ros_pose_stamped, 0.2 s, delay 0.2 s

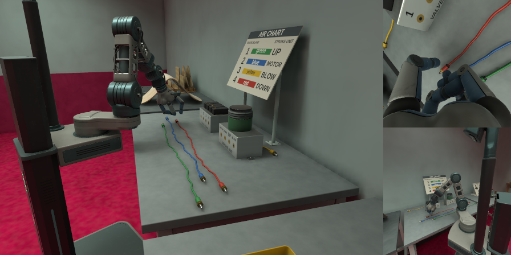R 522 27 60, 45 0 -89, -79 47 -40, 14, tips 0 -35 158, -15 0 128, 0 -2 148, 23 0 97. Base. Camera -270 -1094 420, 60 74 -31, 77 -63 -1
pose: {position: {x: 0.5221, y: 0.0270, z: 0.0602}, orientation: {x: -0.501, y: 0.834, z: -0.120, w: 0.196}}
gripper: {position: 0.0142}
thumb: {thumb_x: 0.0000, thumb_y: -0.0348, thumb_z: 0.1578}
index: {index_x: -0.0151, index_y: 0.0000, index_z: 0.1278}
middle: {middle_x: 0.0000, middle_y: -0.0017, middle_z: 0.1480}
ring: {ring_x: 0.0228, ring_y: 0.0000, ring_z: 0.0968}
base: {forward: 0.0000, left: 0.0000, turn_left: 0.000}

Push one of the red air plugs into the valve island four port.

pose: {position: {x: 0.5237, y: 0.0289, z: 0.0356}, orientation: {x: -0.501, y: 0.834, z: -0.120, w: 0.196}}
gripper: {position: 0.0123}
thumb: {thumb_x: 0.0000, thumb_y: -0.0346, thumb_z: 0.1578}
index: {index_x: -0.0182, index_y: 0.0000, index_z: 0.1246}
middle: {middle_x: 0.0000, middle_y: -0.0036, middle_z: 0.1467}
ring: {ring_x: 0.0234, ring_y: 0.0000, ring_z: 0.0984}
base: {forward: 0.0001, left: 0.0000, turn_left: 0.000}
